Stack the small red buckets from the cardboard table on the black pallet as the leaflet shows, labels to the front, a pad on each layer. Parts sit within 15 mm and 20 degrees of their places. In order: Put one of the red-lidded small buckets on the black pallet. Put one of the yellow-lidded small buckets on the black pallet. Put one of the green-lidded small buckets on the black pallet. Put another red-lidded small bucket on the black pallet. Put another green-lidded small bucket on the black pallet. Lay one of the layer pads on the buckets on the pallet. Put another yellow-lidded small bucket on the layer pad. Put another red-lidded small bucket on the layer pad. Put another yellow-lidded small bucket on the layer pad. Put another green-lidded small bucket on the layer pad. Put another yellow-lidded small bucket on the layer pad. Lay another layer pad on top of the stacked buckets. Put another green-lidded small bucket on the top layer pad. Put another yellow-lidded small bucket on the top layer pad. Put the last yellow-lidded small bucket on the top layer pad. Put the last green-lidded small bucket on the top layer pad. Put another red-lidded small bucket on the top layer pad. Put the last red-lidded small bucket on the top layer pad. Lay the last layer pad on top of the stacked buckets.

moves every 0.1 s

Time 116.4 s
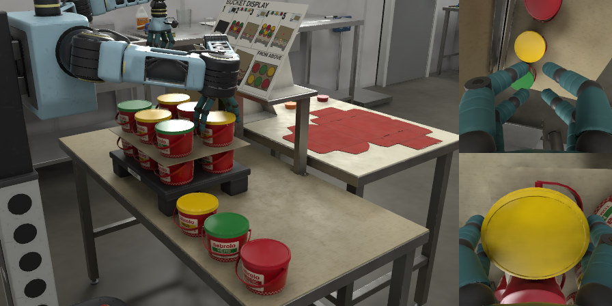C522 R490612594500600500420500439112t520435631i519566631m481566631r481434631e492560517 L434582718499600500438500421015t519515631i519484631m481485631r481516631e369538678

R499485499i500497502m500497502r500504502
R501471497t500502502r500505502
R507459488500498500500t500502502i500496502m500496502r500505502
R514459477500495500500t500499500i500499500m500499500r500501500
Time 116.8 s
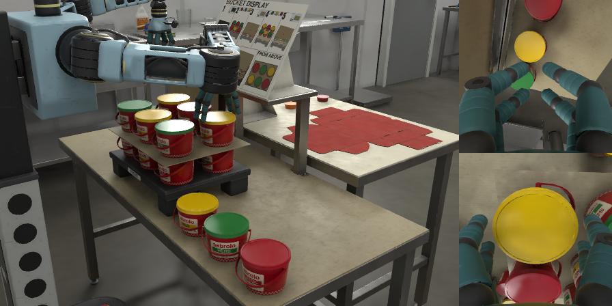C522 R491602592500600500421500439110t519437632i519563633m481563633r481438633e493557516 L434582718499600500438500421015t519515631i519484631m481485631r481516631e369538678

R523476463500492500500t500498499i500501499m500502499r500498499
R529498453500491500500t499497499i500503499r500497499
R530518446500490501500m500503499r500497499
R528528443500490500500i500502499m500502499r500498499
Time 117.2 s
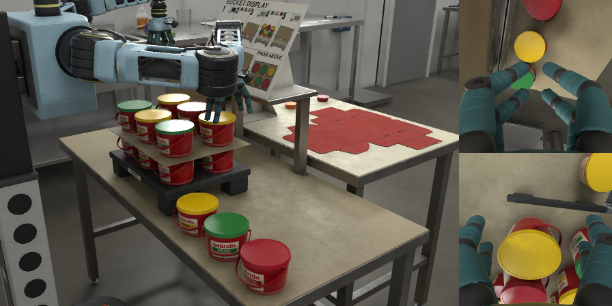C522 R500602577500600501428500431112t519434631i519566632m481565632r481435632e492555503 L434582717499600500438500421015t519515631i519484631m481485631r481516631e369538678

R521534442499490500500
R514536441499490500500r500499499
R506536441499490500500
R500536440500490500500 L499500499
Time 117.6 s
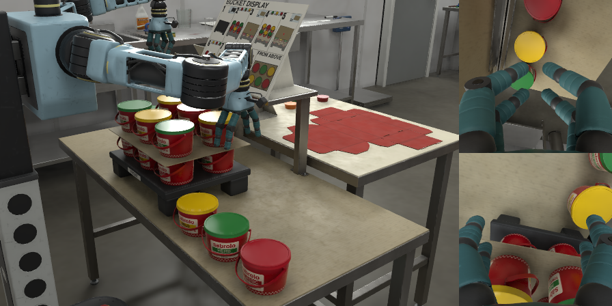C522 R505614558500600500437500423112t519434631i519566631m481566631r481434631e486557486 L434582717499600500438500421015t519515631i519484631m481485631r481516631e369538678

R494536440500490500500
R490536440500491500500
R487535440500491500500
R485534442500491500500
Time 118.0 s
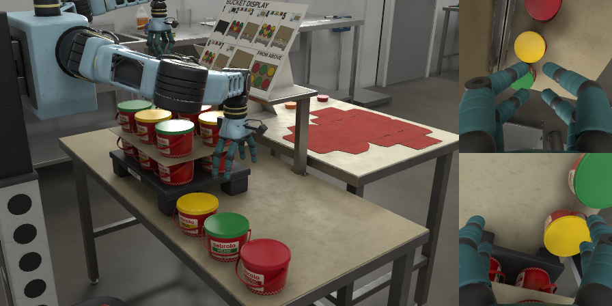C522 R503626539500600501445501416112t519434631i519566631m481566631r481434631e476555470 L434582717499600500438500421015t519515631i519484631m481485631r481516631e369538678

R484531447499491500500
R485526455499492500500
R489516470
hold
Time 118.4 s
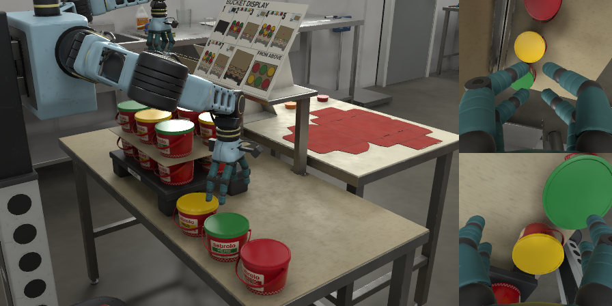C522 R498634525500600500452500412112t519434631i519566631m481566631r481434631e467551461 L434582717499600500438500421015t519515631i519484631m481485631r481516631e369538678

R497502494
hold
hold
hold
B501504496
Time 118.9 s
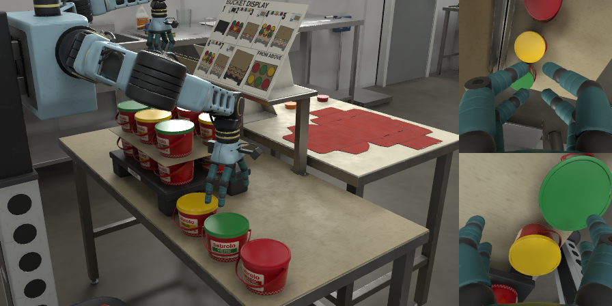C522 R498634524500600500453500412112t519434631i519566631m481566631r481434631e466550461 L434582717499600500438500421015t519515631i519484631m481485631r481516631e369538678

B503514485
B506528469
B509542455
B512551445
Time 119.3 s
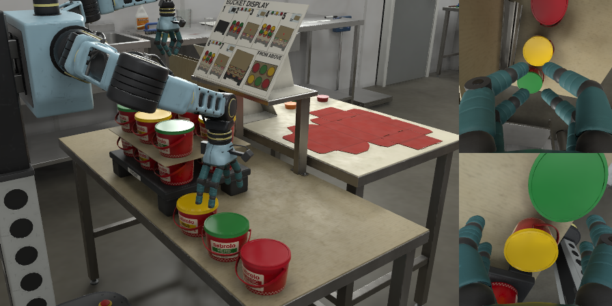C522 R491635524500600500446500416112t519434631i519566631m481566631r481434631e455550464 L443582721499600501432500426015t519515631i519484631m481485631r481516631e375538688

B514555440
B514555441
B512550446
R500501498 B509539457
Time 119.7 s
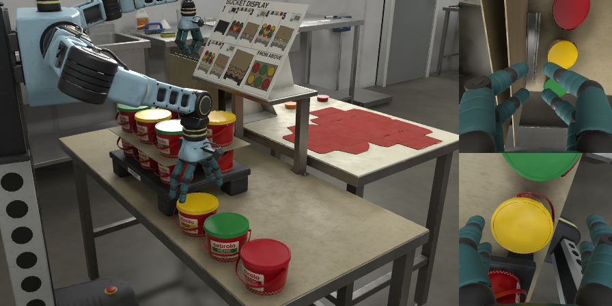C522 R477634528500600500432500427112t519434631i519566631m481566631r481434631e430550474 L463583731499600500421500439015t519515631i519484631m481485631r481516631e390538708

B506526471
hold
hold
hold
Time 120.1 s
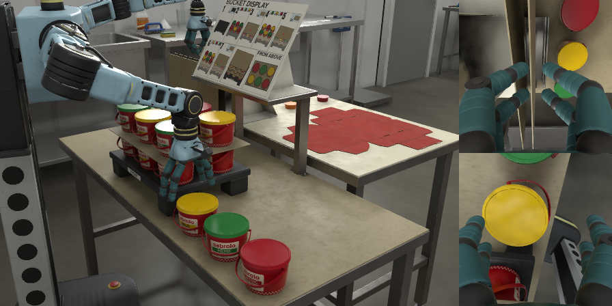C522 R473634529500600500428500430112t519434631i519566631m481566631r481434631e423550477 L469582732499600500418500443015t519515631i519484631m481485631r481516631e395538714

hold
hold
hold
L500511505
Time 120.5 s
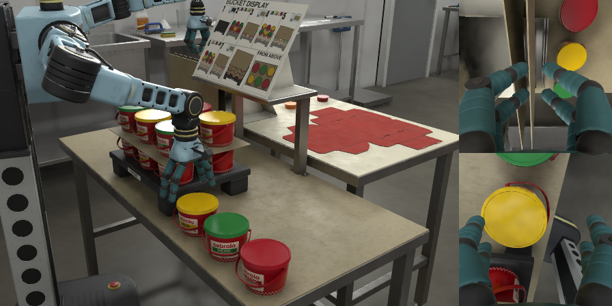C522 R473634528500600500428500430112t519434631i519566631m481566631r481434631e424550477 L469582732500600500418500443015t519515631i519484631m481485631r481516631e395538713

L502522507499499499500
L502534507
L502540506
L500538504
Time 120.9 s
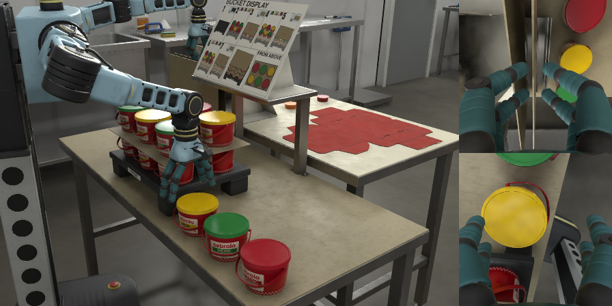C522 R473634528500600500428500430112t519434631i519566631m481566631r481434631e424550477 L470591734500600499418500442015t519515631i519484631m481485631r481516631e396542714

L499531502
L498519500
hold
hold
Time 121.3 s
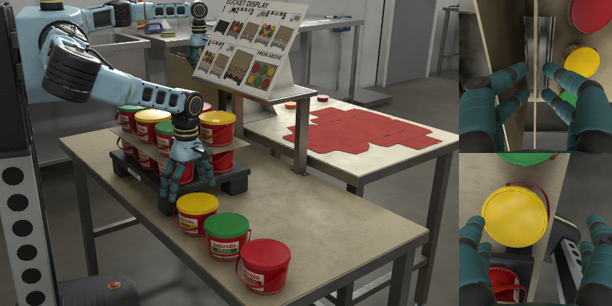C522 R473634528500600500428500430112t519434631i519566631m481566631r481434631e424550477 L470600735500600500418500442015t519515631i519484631m481485631r481516631e396545714

hold
L499500500
hold
Lt500495500i500504500m500505500r500496500
hold
Lt500495500i500504500m500505500r500496500
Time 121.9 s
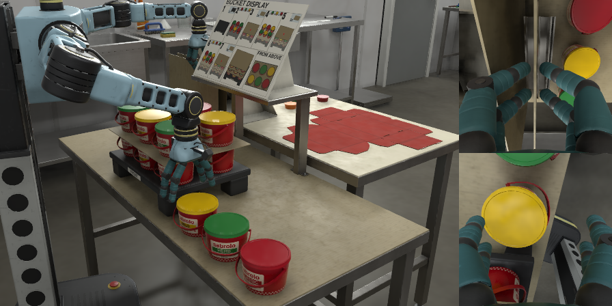C522 R473634528500600500428500430112t519434631i519566631m481566631r481434631e424550477 L470600735500600500418500442008t519511631i519487631m481488631r481513631e396546714

Lt500495500i500504500m500505500r500496500
Lt500495500i500504500m500505500r500496500
Lt500495500i500504500m500505500r500496500
Lt500499500i500504500m500501500r500496500
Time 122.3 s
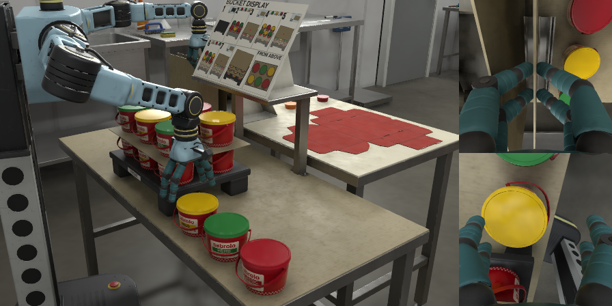C522 R473634528500600500428500430112t519434631i519566631m481566631r481434631e424550477 L470600735500600500418500442000t519507632i519491631m481492632r481508631e396546714

Li500505500r500496500
Lt500492496i500509496m500511495r500492496
Lt500479488i500526483m500530481r500474483
Lt500470479i500539467m500542465r500461467
Lt500468476i500541461m500543459r500459462
L499493499t500469477i500541462m500543460r500460463
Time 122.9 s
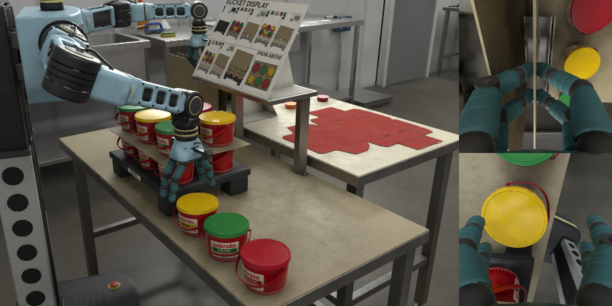C522 R473634528500600500428500430112t519434631i519566631m481566631r481434631e424550477 L470600735500600500418500443000t519505630i519494630m481494631r481506630e396546714

L499483499
L499469499
L499456500
L498445499e506476493
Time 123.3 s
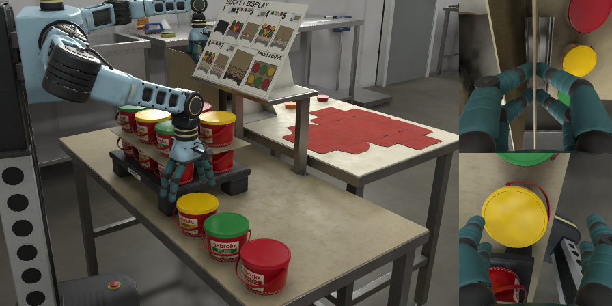C522 R473634528500600500428500430112t519434631i519566631m481566631r481434631e424550477 L470592735501600499418500443000t519505630i519494630m481494631r481506630e396543714

L496439498
L489445493
L480458487
L478475486
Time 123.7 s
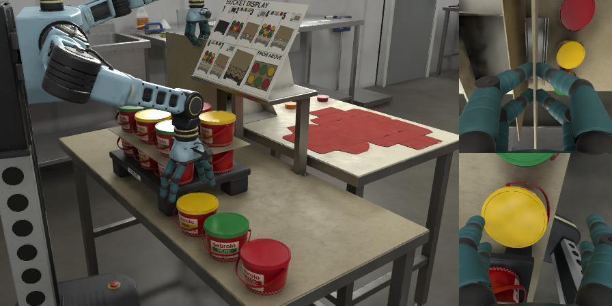C522 R473635528500600500428500430112t519434631i519566631m481566631r481434631e424550477 L468574733501600500418501442000t519505630i519494630m481494631r481506630e395535713

L483488490
hold
hold
L499500499500500501500
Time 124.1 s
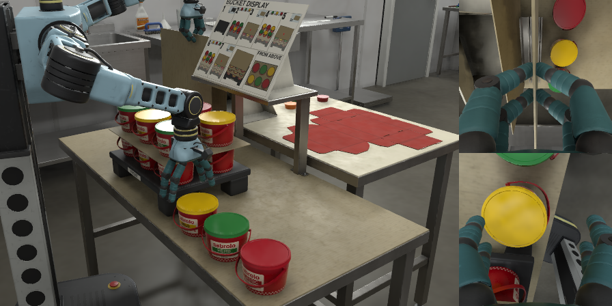C522 R473634528500600500428500430112t519434631i519566631m481566631r481434631e424550477 L464571730501600500418500442000t519505630i519494630m481494631r481506630e391535715

hold
hold
L498499500 B495498500
B487496500
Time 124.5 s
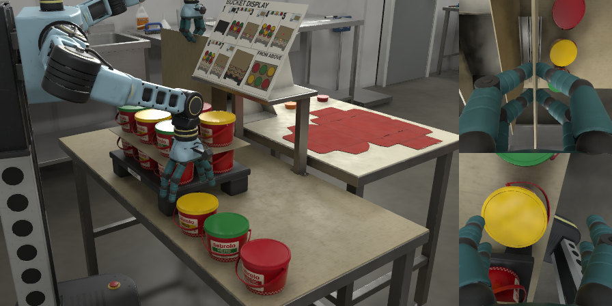C522 R473635528500600500428500430112t519434631i519566631m481566631r481434631e423550477 L464571730500600500418500442000t519505630i519494630m481494631r481506630e390535715

B476493500
Lt500470479 B467490500
B458486501
B451484501
